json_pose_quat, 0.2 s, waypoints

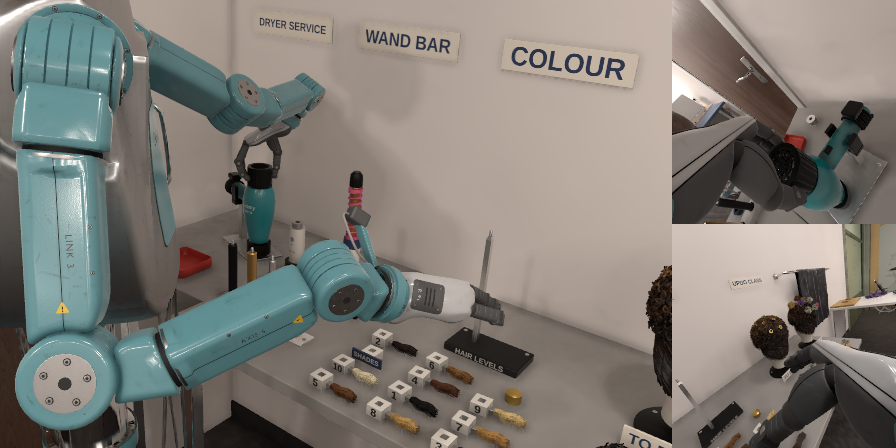R 478 -265 1037, 48 69 -55, 83 -55 4, 96, tips 15 -12 123, 21 106 124, 4 106 125. L 372 546 967, 0 0 -100, 100 3 0, 51, tips 13 -12 124, 22 -79 125, 4 -78 125. Base. Camera 98 -969 1447, 28 89 -36, 96 -28 5
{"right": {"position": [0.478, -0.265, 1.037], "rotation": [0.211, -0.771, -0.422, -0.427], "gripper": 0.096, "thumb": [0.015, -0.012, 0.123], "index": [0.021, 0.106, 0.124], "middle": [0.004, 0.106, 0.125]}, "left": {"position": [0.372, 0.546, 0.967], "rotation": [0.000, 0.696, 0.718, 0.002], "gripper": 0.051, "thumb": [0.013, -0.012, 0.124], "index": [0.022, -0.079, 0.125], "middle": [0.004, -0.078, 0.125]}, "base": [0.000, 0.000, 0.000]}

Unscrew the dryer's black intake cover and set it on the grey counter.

{"left": {"position": [0.373, 0.546, 0.967], "rotation": [0.001, 0.697, 0.717, 0.002], "gripper": 0.037, "thumb": [0.018, -0.047, 0.117], "index": [0.020, -0.058, 0.122], "middle": [0.004, -0.066, 0.122]}}
